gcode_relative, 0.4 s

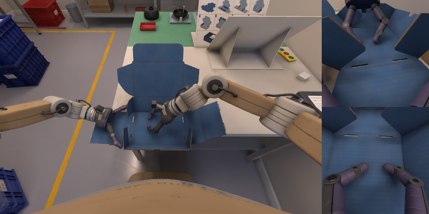R 362 49 815, 1 65 -76, 100 -1 0, 26, tips 0 -21 142, 0 22 145. L 355 128 812, -15 -96 -24, -99 16 0, 126, tips 0 101 126, 0 -102 129. Base. Head 0 56. Camera 94 1 1337, 56 0 -83, 0 -100 0

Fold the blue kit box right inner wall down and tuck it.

T1 G91 G1 X-0.3 Y0.2 Z0.1 A0.0 B0.0 C0.0 S68.9
T1 M100 (thumb) 0.0 -11.4 0.5
T1 M100 (index) 0.0 3.1 0.5
T2 G91 G1 X-10.3 Y-21.8 Z12.3 A-0.8 B-6.8 C5.6 S126.1
